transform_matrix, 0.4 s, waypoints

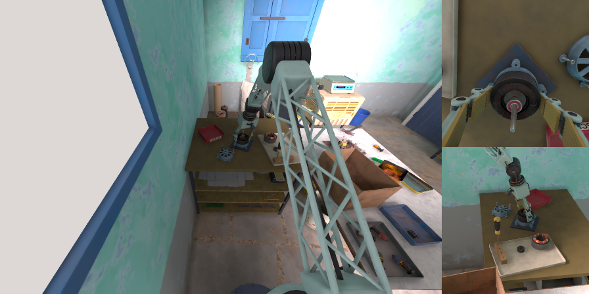R 1057 49 71, 26 7 -96, -26 97 0, 102. Base. Camera 66 211 836, 75 1 -66, 1 -100 0
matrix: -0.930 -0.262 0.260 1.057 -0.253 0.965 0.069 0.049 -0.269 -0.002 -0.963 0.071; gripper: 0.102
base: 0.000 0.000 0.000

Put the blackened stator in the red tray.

matrix: -0.926 -0.261 0.271 1.064 -0.252 0.965 0.070 0.063 -0.280 -0.004 -0.960 0.210; gripper: 0.093
